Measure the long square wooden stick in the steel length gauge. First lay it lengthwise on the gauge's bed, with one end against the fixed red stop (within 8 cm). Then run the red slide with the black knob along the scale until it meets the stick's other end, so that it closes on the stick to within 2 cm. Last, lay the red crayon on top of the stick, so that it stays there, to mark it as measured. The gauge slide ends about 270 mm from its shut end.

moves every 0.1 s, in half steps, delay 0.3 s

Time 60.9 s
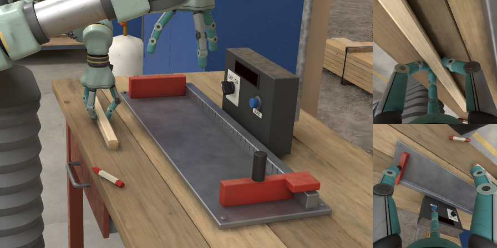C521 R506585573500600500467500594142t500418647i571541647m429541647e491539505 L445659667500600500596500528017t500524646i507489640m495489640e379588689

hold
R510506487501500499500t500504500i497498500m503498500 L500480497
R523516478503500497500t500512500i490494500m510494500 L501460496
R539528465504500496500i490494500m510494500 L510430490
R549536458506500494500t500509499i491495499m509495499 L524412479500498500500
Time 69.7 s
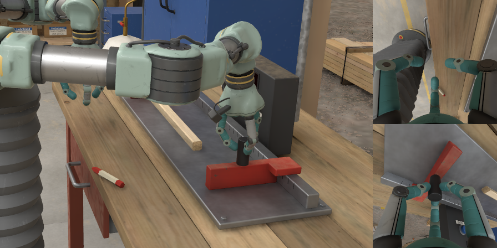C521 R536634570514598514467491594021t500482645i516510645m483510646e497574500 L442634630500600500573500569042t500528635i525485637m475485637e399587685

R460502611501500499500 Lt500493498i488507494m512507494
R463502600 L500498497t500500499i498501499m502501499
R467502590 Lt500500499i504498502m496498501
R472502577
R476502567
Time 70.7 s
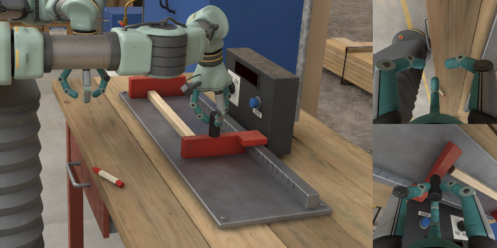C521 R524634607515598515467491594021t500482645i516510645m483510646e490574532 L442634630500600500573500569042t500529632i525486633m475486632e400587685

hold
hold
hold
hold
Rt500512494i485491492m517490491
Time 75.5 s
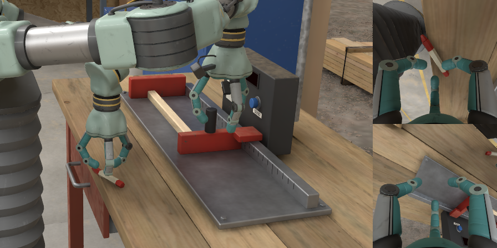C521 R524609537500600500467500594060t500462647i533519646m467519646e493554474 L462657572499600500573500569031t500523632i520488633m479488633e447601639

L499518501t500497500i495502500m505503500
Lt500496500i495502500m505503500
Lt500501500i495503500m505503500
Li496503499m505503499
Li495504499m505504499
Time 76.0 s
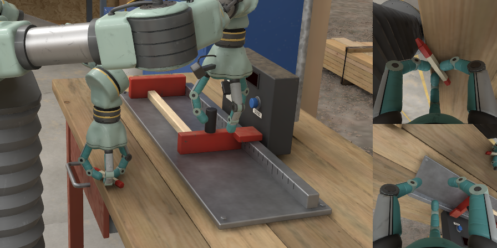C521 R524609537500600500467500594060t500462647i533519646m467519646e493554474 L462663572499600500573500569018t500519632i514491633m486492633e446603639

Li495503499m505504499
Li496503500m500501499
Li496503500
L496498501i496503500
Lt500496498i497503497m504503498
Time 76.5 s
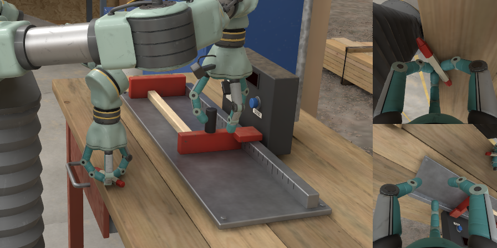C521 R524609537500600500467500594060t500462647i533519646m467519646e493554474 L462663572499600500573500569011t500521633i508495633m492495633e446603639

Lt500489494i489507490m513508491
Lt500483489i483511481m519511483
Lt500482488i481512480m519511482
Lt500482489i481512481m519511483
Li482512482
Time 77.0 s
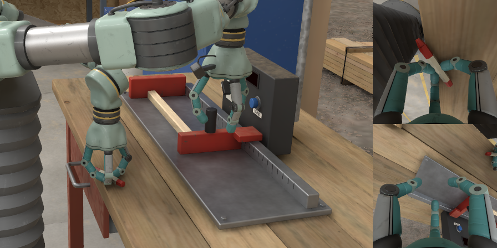C521 R524609537500600500467500594060t500462647i533519646m467519646e493554474 L462663572499600500573500569006t500519632i505496631m494496631e446603639

hold
L497496500
L497484500
L499466501
L501438510
L507416521501504499500
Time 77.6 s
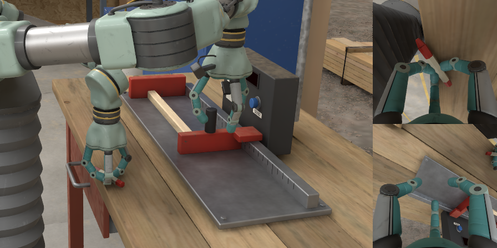C521 R524609537500600500467500594060t500462647i533519646m467519646e493554474 L462663572499600500573500569006t500519632i505496631m494496631e446603639

L519414554500510500500
L535422588500516500500
L546444620500520500500
L554460640500522500500
L555474647500524500500
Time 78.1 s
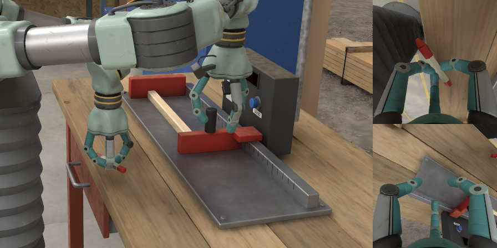C521 R524609537500600500467500594060t500462647i533519646m467519646e493554474 L464652575500600500574500567006t500519632i505496631m494496631e447593644

L558480650500526500500
L558482650500526500500
L560482648501526499500
L560484648501524499500
L561486644501524499500t500482487i482512483
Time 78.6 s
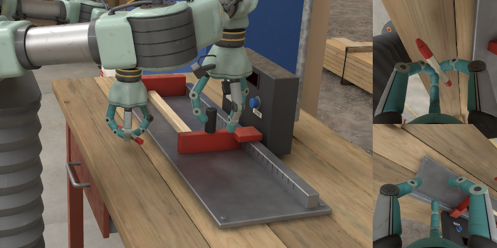C521 R524609537500600500467500594060t500462647i533519646m467519646e493554474 L474645600499600500583500555006t500519632i505496631m494496631e437584661

L561488638499524499500
L561490627499522499500
L560492617500520497500
L558496606501518499500
L554502593
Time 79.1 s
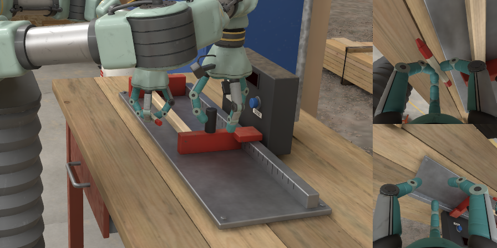C521 R524609537500600500467500594060t500462647i533519646m467519646e493554473 L485643624499600500590500543006t500518632i505496631m494496631e430578668

L548510581
L537522564501504499500
L527534549
L516540531
L510540516
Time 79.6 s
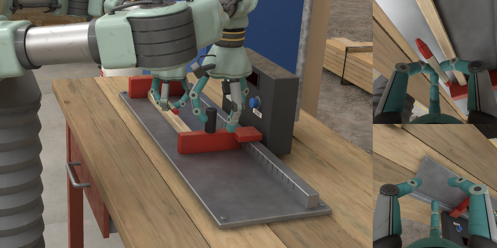C521 R524609537500600500467500594060t500462647i533519646m467519646e493554473 L497644645500600500594500533006t500518632i505496631m494496631e430576668

L504534507
L500526503
hold
L497506500
hold
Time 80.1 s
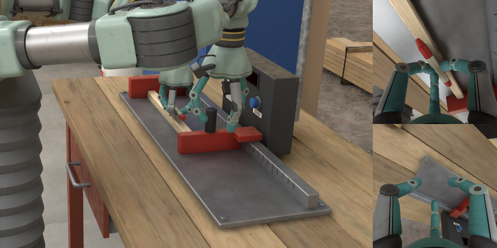C521 R524609537500600500467500594060t500462647i533519646m467519646e493554473 L500651651500600500594500533006t500518632i505496631m494496631e431580667

hold
hold
hold
Li483513484m519511481
L497498497
hold
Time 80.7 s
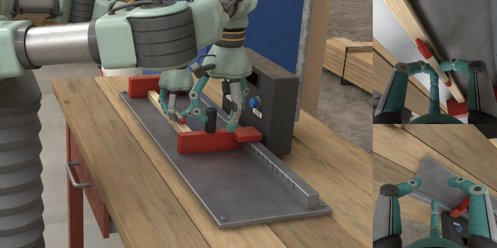C521 R524609537500600500467500594060t500462647i533519646m467519646e493554473 L500653651500600501594500533006t500518632i505496631m494496631e431581667

hold
Lt500485491i486510488m516509486
Lt500494496i494504496m507504495
Lt500501500i501500500m499500500
Lt500502500i501499500m498499500
Lt500503499i502499499m497499499
Lt500503499i503499499m497499499
Lt500509499i514493500m487494500
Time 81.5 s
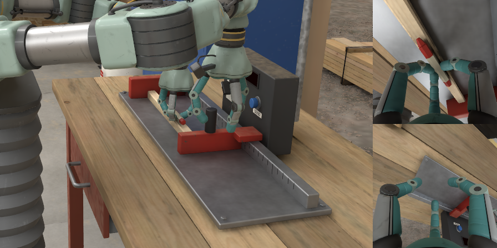C521 R524609537500600500467500594060t500462647i533519646m467519646e493554473 L500653651500600501594500533010t500521633i507494632m493494632e431581667

Lt500513503i518491501m483491501
Lt500508501i515492501
Lt500501500
L497494497m496498501
L497482497t500498499
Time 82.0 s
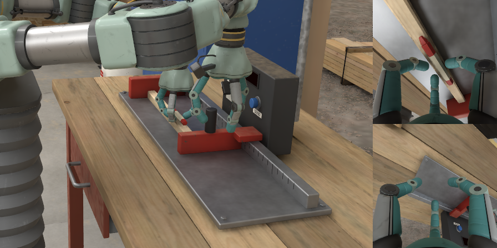C521 R524609537500600500467500594060t500462647i533519646m467519646e493554473 L500653651500600501594500533041t500533634i523486632m477487632e431581667

L496462499i501500500
L496432499
L492404497
L476380493
L456368484
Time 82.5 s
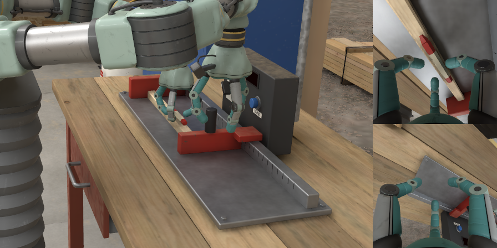C521 R524609537500600500467500594060t500462647i533519646m467519646e493554473 L500649650500600501594500533045t500531632i526485633m474485633e431579667

L433374476
L414386472
L409406469
L413422470
L428438475
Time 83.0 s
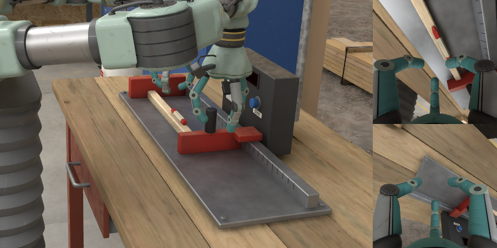C521 R524609537500600500467500594060t500462647i533519646m467519646e493554473 L492627648501600501594499533045t500531632i526485633m474485633e425566672

L442452481
L462468487
hold
hold
hold
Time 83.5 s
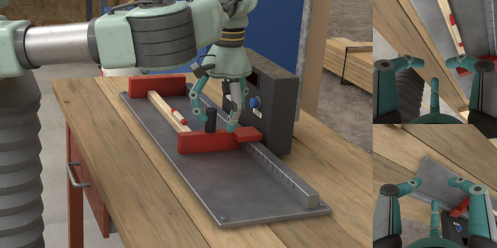C521 R524609537500600500467500594060t500462647i533519646m467519646e493554474 L480616643501600501594499533045t500531632i526485633m474485633e417560677

hold
hold
hold
hold
hold
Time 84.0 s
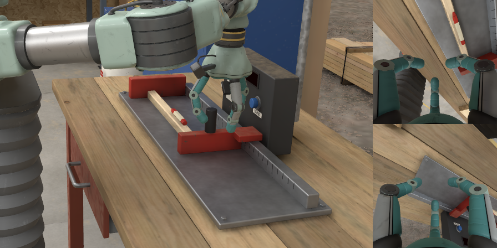C521 R524609537500600500467500594060t500462647i533519646m467519646e493554474 L479615643500600501594500533045t500531632i526485633m474485633e417559677

hold
hold
hold
hold
hold
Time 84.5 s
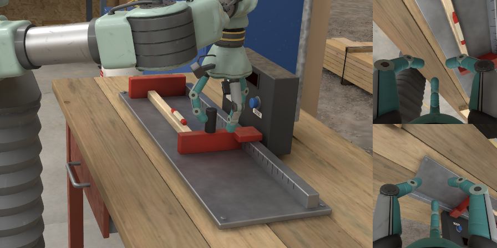C521 R524609537500600500467500594060t500462647i533519646m467519646e493554474 L479615643500600501594500533045t500531632i526485633m474485633e417559677

done
